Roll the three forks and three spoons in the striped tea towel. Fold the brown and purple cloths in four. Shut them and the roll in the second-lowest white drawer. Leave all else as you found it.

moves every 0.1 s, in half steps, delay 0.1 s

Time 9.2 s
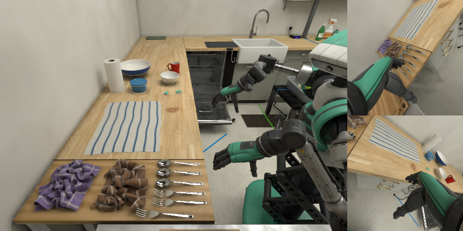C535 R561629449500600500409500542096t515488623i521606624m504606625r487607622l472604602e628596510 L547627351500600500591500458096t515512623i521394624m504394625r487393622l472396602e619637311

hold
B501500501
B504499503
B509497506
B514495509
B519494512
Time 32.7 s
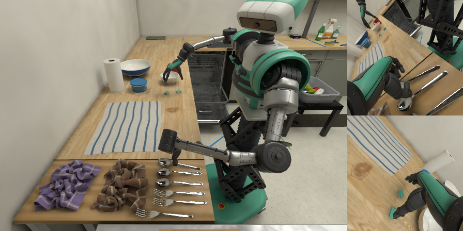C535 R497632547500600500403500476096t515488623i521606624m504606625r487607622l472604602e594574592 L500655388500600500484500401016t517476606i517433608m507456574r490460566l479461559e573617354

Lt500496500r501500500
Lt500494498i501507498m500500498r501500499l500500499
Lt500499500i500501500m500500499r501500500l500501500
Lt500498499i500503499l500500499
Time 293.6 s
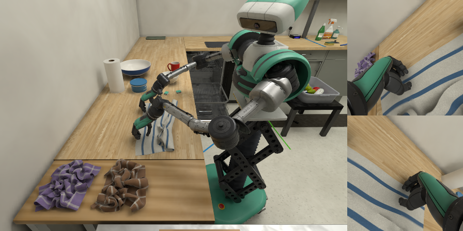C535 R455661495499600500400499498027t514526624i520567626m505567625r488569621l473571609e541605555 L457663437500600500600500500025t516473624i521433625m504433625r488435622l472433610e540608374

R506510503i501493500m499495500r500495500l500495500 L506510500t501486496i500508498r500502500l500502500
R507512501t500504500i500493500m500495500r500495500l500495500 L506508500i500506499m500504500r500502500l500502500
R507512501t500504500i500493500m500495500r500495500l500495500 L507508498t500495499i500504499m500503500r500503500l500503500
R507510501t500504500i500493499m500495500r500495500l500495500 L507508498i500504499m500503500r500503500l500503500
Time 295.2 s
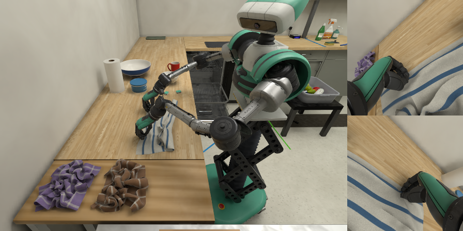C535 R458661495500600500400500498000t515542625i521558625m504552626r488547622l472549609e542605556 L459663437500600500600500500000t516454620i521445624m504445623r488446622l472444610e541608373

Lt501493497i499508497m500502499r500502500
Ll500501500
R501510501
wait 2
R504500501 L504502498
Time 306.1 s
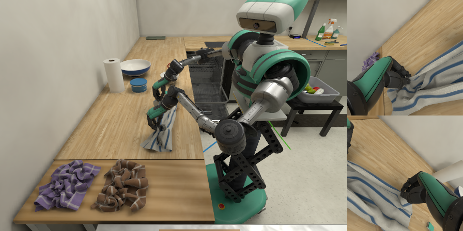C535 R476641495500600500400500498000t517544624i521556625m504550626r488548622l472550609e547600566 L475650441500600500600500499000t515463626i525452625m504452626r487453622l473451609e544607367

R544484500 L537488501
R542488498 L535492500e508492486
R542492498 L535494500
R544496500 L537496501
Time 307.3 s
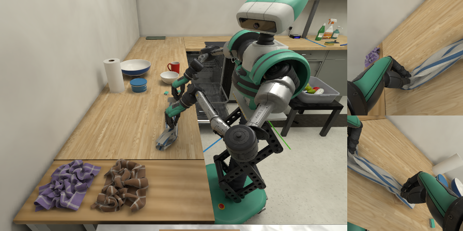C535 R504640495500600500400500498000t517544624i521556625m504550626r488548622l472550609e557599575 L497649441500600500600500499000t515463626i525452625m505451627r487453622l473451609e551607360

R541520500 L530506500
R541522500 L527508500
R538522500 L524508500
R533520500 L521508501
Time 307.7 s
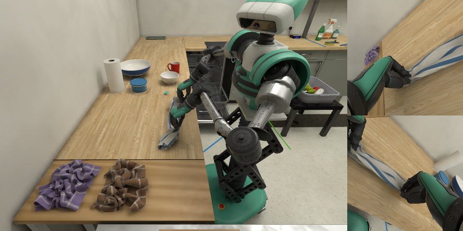C535 R512645495500600500400500498000t517544624i521556625m504550626r488548622l472550609e561601577 L502650441500600500600500499000t515463626i525452625m505451626r487453622l473451609e553608359

R523516499 L516506501
R511508500
hold
L501500499
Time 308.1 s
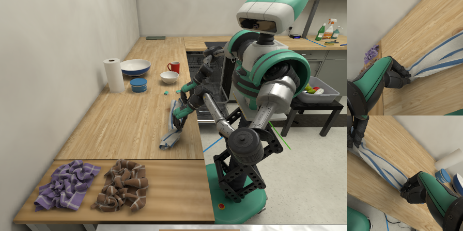C535 R516647495500600500400500498000t517544624i521557625m504549626r488548622l472550609e563602578 L505651441500600500600500499000t515463626i525452625m505451626r487453622l473451609e554609358

hold
hold
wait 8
Lt502475490i495509496m500506496r500499500l499499500
Lt501488495i497500499m499496498r499491501l499494500
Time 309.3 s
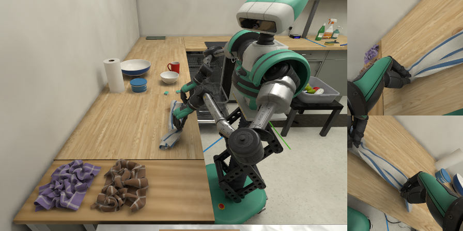C535 R516647495501600500400501498000t517544624i521557625m504549626r488548622l472550609e563602578 L505651441500600500600500499000t515462626i524452625m505451626r487453622l473451609e554608358

Lt501507498i499485501m499483499r499484501l498482501
Lt501517499i500478500m500480500r500477500l500476500
Lt501520500i499478500m500484500r501482500l501483500
Lt500513500i498487499m500490500r501489499l501491499
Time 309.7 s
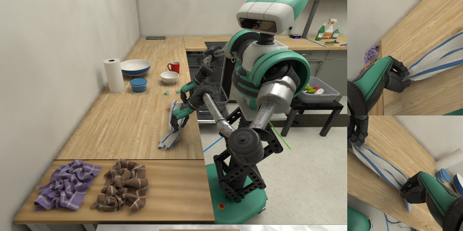C535 R516647495501600500400501498000t517544624i521557625m504549626r488548622l472550609e563602578 L505651441500600500600500499022t515471624i522435626m504434626r487434622l471431610e554608358

Li499496500l501496499
hold
Lt500499500i500501500
Lt500499500
hold
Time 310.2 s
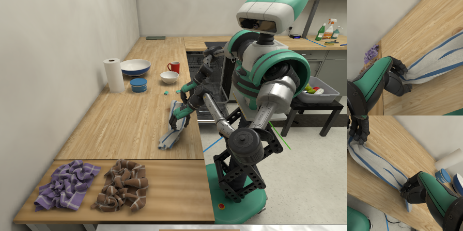C535 R516647495501600500400501498000t517544624i521557625m504549626r488548622l472550609e563602578 L505651441500600500600500499036t515479624i521428625m504427625r488427621l472425609e554608358

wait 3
L500498500
L500492500
L499480499
L495458493e491480495
L488450489500500497500e487474493
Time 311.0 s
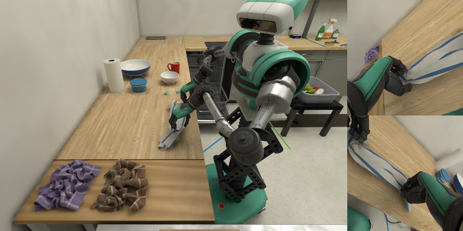C535 R516647495501600500400501498000t517544624i521557625m504549626r488548622l472550609e563602578 L505650441500600500600500499036t515478624i521428625m504427625r488427621l472425609e554608358

L480458484500498492500
L469476480499494486500
L456484474501492482500
L446490473502492480500
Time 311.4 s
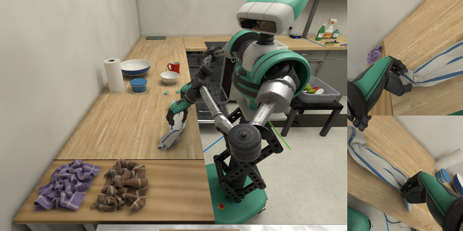C535 R516647495501600500400501498000t517544624i521557625m504549626r488548622l472550609e563602578 L501642438505600500600495501036t515478624i521428625m504427625r488427621l472425609e551603357

L441494473502492480500
L439496474501492479500
L441500476501492479500
L443504480502490477500
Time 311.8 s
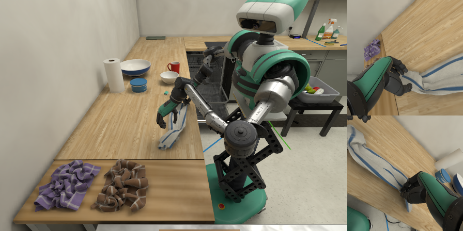C535 R516647495500600500400500498000t517544624i521557625m504549626r488548622l472550609e563602578 L490640432521598502598479506036t515478624i521428625m504427625r488427621l472425609e547602360

L443508483503490476500
L447508487502492477500
L459510492502494483500
L472508496502494489500
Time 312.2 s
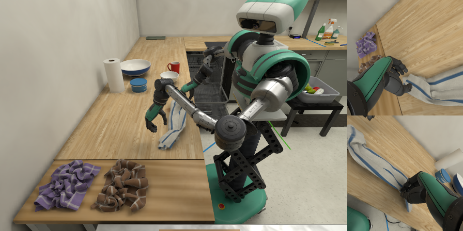C535 R516647495500600500400501498000t517544624i521557625m504549626r488548622l472550609e563602578 L479642429537593505592462512036t515478624i521428625m504427625r488427621l472425609e541601367

hold
hold
L500498500
hold
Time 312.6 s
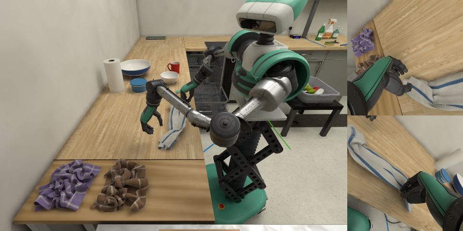C535 R516647495501600500400501498000t517544624i521557625m504549626r488548622l472550609e563602578 L475643428542590507589457514036t515478624i521428625m504427625r488427621l472425609e539601370

hold
L500504500500502497500r500503500l500503500
L500510497500504492500t500495500i500502500m500502500
L498516496501506484500t500499500r500502500
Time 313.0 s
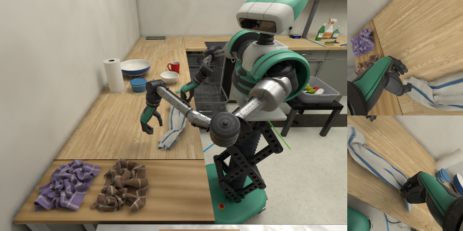C535 R516647495501600500400501498000t517544624i521557625m504549626r488548622l472550609e563602578 L475643428543590506589456513036t515478624i521428625m504427625r488428621l472426609e539601370

L497522494502508483500t500496500i500502500r500501500
L496524496502510480500t501489498i500506499m500504499
L496526496502510480500t500498500i500501500m500501500
L497524497502510480500t500503500
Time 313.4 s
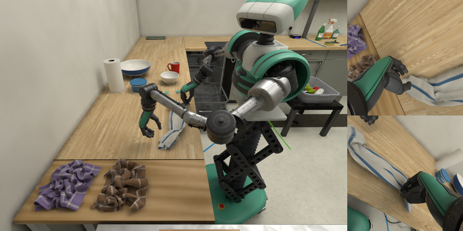C535 R516647495501600500400501498000t517544624i521557625m504549626r488548622l472550609e563602578 L475647427555583504583445507024t516470623i521433625m504431625r488430621l472428609e536602374

L498524496501508482500t499506501
L499524499501508484500
L499526499501508487500
L501526499501506490500
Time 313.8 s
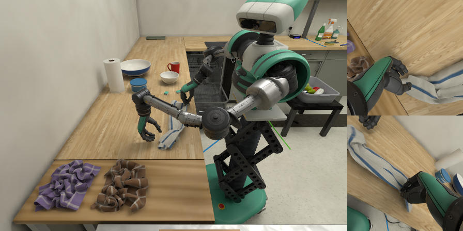C535 R516647495501600500400501498000t517544624i521557625m504549626r488548622l472550609e563602578 L475653426566575501575434502030t515475624i521431625m504430625r488430621l472428609e533602379

L504526498500504492500
L506522500500504494500
L510514501500504497500e497498500
L516506501500502497500
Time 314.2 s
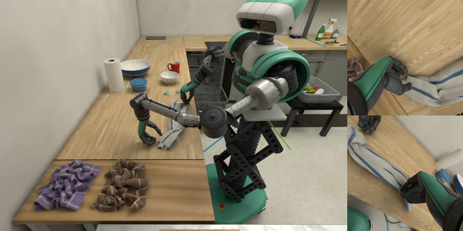C535 R516647495501600500400501498000t517544624i521557625m504549626r488548622l472550609e563602578 L476657426570571499571430499030t515476624i521431625m504430625r488430621l472428609e532603383

L521500498
L525500499
L525498499
L521498501
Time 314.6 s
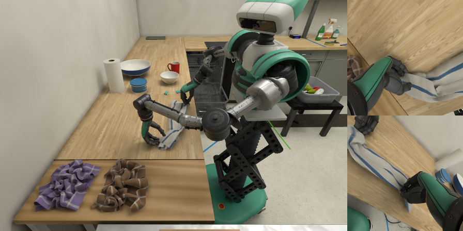C535 R516647495501600500400501498000t517544624i521557625m504549626r488548622l472550609e563602578 L480658426571571499571429499030t515476624i521431625m504430625r488430621l472428609e534603380

L513498501
hold
L503500500
hold
hold
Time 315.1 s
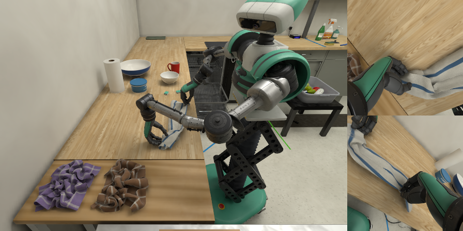C535 R516647495501600500400501498000t517544624i521557625m504549626r488548622l472550609e563602578 L483658426571571499571429499030t515476624i521431625m504430625r488430621l472428609e536604377

Lt500497500i500502500m500503500r500502500l500503500
L501498501t500495500i500504500m500505500r500505500l500505500
L504498501m500505500l500505500
L504496501t500496500i500504500m500505500r500505500l500505500
L506496500t500496500i500504500m500505500r500505500l500505500
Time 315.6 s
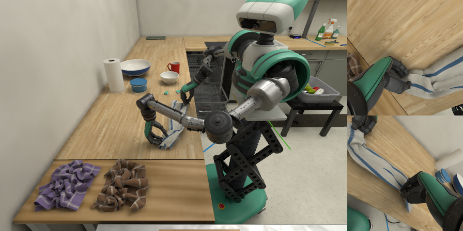C535 R516647495501600500400501498000t517544624i521557625m504549626r488548622l472550609e563602578 L483658426571571499571429499021t515471624i521435625m504435625r488434621l472432609e536604377

L504496498500500503500i500504500m500505500r500505500l500505500
L504496498t500497500i500504500m500505500r500505500l500505500
L504494501500500506500t500496500i500504500m500505500r500505500l500505500
L504494501500500506500t500496500i500505500m500506500r500505500l500505500
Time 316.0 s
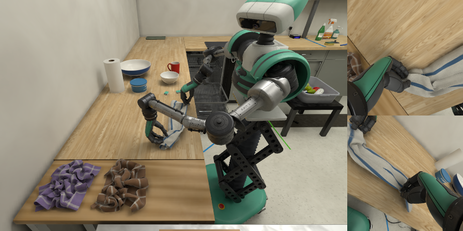C535 R516647495501600500400501498000t517544624i521557625m504549626r488548622l472550609e563602578 L484657426570572499572430499012t515467624i521439625m504441626r488440622l472439609e537604376

L504494501500500506500t500496500i500505500m500506500r500505500l500505500
L503494500t500496500i500505500m500506500r500505500l500505500
L501494499t500496500i500505500m500506500r500505500l501505500
Lt500496500i500505500m500506500r500505500l501505500
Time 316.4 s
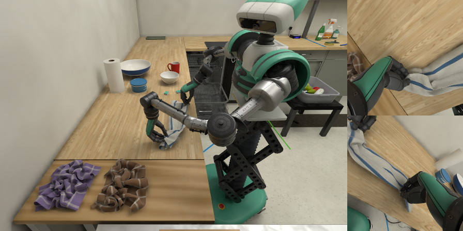C535 R516647495501600500400501498000t517544624i521557625m504549626r488548622l472550609e563602578 L484656426567574499574433499001t515463624i521445626m504448626r488447622l472445609e538604374

Lt500495500i500506499r500505500l500505500
Lt500494500i500506499m500503499r500504500l500504500
Lt500492499i500506498
Lt500491497m500504498
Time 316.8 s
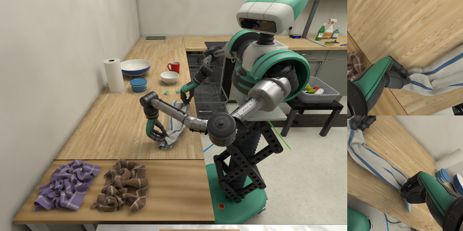C535 R516647495501600500400501498000t517544624i521557625m504549626r488548622l472550609e563602578 L484656426567574499574433499000t515462626i521448626m504451627r487452622l472451609e538604374

Lt501484494i499509497m501506497
Lt501479491i498513495m501507496
hold
L501498501500500503500
L506490500500500506500
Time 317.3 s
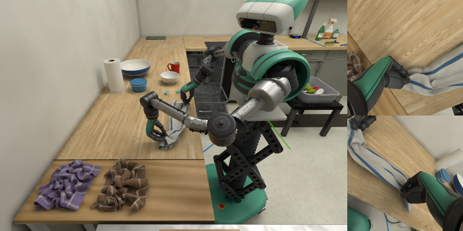C535 R516647495501600500400501498000t517544624i521557625m504549626r488548622l472550609e563602578 L484656426567574499574433499000t515461625i521448626m504452626r487453622l472451609e538604374

R503500500 L513480495500500508500t502479492
L521470492500500511500
R503502500 L528466490499500516500
L531468487501500517500
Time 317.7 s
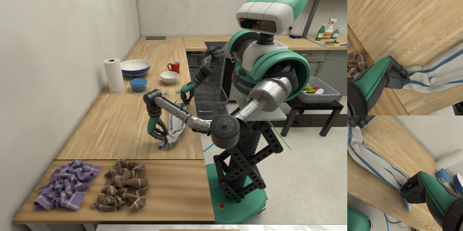C535 R516648495501600500400501498000t517544624i521557625m504549626r488548622l472550609e563602578 L486652425563578499578437498000t515461625i521448626m503452626r487453622l472451609e540604370

R501502501 L533476487501500517500
R503502500499500499500 L538482486499500516500
R503504500500500497500 L542486484499500516500
R503504500500500497500 L543486483501500514500
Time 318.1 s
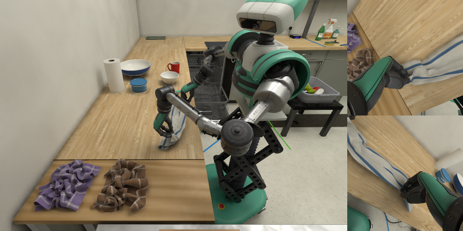C535 R517648495501600500400501498000t517544624i521557625m504549626r488548622l472550609e564602578 L493647423552585499585448499000t515461625i521448626m503452626r487453622l472451609e547602360

R503504500500500497500e497494500 L545490481501500514500
R504504501500500497500 L545494481499500516500
R504504501500500497500 L545498481501500517500
R506506500500500497500 L545504481502500515500
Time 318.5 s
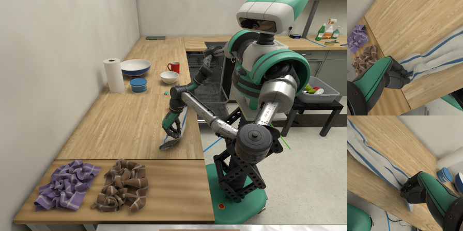C535 R517649495503600500400503498000t517544624i521557625m504549626r488548622l472550609e563601578 L502645419542591499591458499000t515461625i521448626m503452626r487453622l472451609e557600351

R506508500500500494500 L540508480501500514500
R506508500 L540514480499500516500
R504508501501500496500 L539518481499500516500
R506510500501500496500 L539522481499500516500
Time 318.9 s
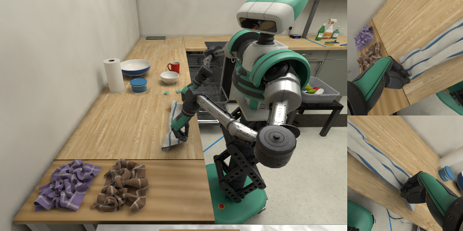C535 R518651495506600500400506498000t517544624i521557625m504549626r488548622l472550609e564602578 L510647415531595499595469498000t515461625i521448626m503452626r487453622l472451609e568595344

R508512500500500494500 L538524483499500516500
R508514500500500494500 L536526484502500515500
R509516502500500494500 L532526486501500514500
R507514501 L522526491500500511500
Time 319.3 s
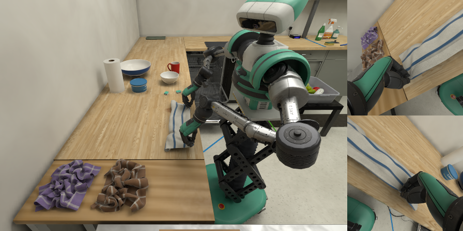C535 R520653495510600500400510498000t517544624i521557625m504549626r488548622l472550609e564602578 L517652411519598500598481499000t515461625i521448626m503452626r487453622l472451609e578588339

R506510500500500497500 L514522494500500508500
L507512495
hold
L500500500
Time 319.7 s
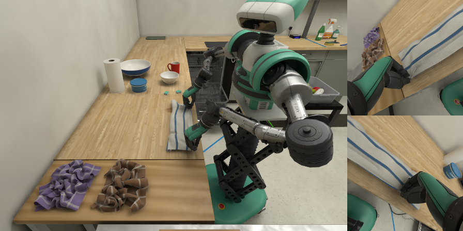C535 R521656495512599500401512498000t517544624i521557625m504549626r488548622l472550609e564603578 L521656410513599500599487498000t515461625i521448626m503452626r487453622l472451609e582585337

hold
hold
hold
hold
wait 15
